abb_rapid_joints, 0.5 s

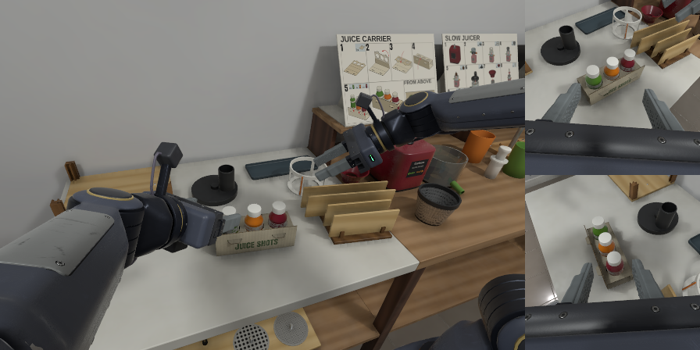R joints -27 5 -35 111 42 45 89, 470 -167 230, 48 62 -63, 79 -61 0, 50. L joints 51 5 54 118 43 35 88, 448 105 233, 46 -70 -55, -84 -54 0, 80. Torso joints 479. Base. Camera 91 246 569, 69 -46 -56, -53 -84 5
T_ROB_R: MoveAbsJ [-26.6,4.7,-35.1,111.4,41.6,44.8,88.9], vmax, fine, tool0;
T_ROB_R: g_MoveTo 49.7;
T_ROB_L: MoveAbsJ [51.4,5.2,54.1,118.1,43.0,35.4,88.3], vmax, fine, tool0;
T_ROB_L: g_MoveTo 80.0;
Set_torso [479.0];
Set_base [0.0,0.0,0.0];

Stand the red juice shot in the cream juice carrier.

T_ROB_R: MoveAbsJ [-26.7,4.4,-35.1,110.9,40.9,45.3,89.7], vmax, fine, tool0;
Set_base [0.1,0.0,0.0];
